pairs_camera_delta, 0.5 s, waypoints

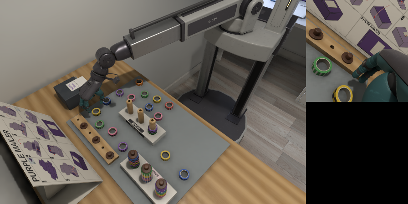R -262 16 957, 1 64 77, -75 51 -41, 52, tips 15 14 122, 24 81 123, 6 81 123, -8 31 79, -18 32 70. Base. Camera 805, -1 -64 -77

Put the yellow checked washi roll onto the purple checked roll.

position x=+1 y=+8 z=+7 rotation rx=+0.0 ry=+0.0 rz=+0.0 grip=-8 thumb thumb_x=+0 thumb_y=+5 thumb_z=+0 index index_x=+0 index_y=-5 index_z=+0 middle middle_x=+0 middle_y=-7 middle_z=+0 ring ring_x=+0 ring_y=+0 ring_z=-1 little little_x=+0 little_y=+1 little_z=+1 | base forward=+0 left=+0 turn_left=+0.0
